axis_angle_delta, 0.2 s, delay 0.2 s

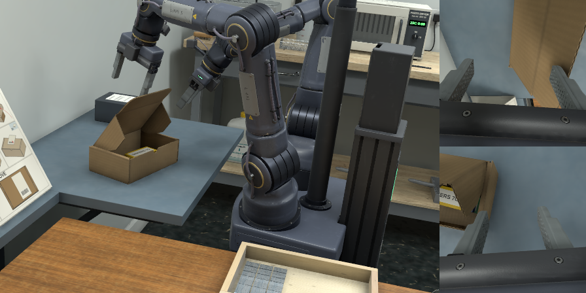R 392 -27 163, 53 5 -85, 9 -100 -1, 57. L 472 159 240, 30 -5 -95, -94 17 -31, 90. Base. Camera -246 1470 617, 31 -89 -34, -93 -36 9

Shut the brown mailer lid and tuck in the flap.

right position: 7.4 -3.3 -2.6; rotation: -0.05 0.32 0.95 26.5; gripper: 7.0
left position: -2.8 0.5 -2.2; rotation: -0.86 0.30 0.41 0.1; gripper: 9.0
base: 0.0 0.0 0.0
